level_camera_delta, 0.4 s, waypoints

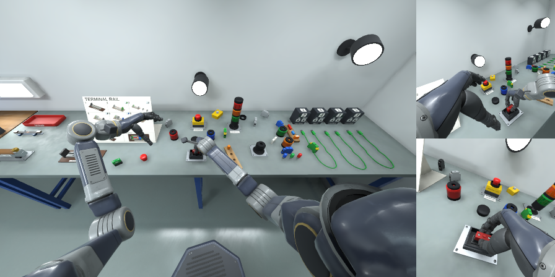R -72 659 515, -31 95 5, 11 -2 99, 11, tips 15 32 124, 24 57 126, 6 60 125, -10 43 56, -22 42 50. L -229 416 433, 58 79 18, -23 37 -90, 96, tips 15 12 123, 21 -106 124, 4 -106 125, -13 -107 122, -28 -104 102. Base. Camera 1517, 0 73 68, 100 0 0

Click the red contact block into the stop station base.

R500507500500500500489t503516495i498489496m500496498r500500500l501499501 L500500500
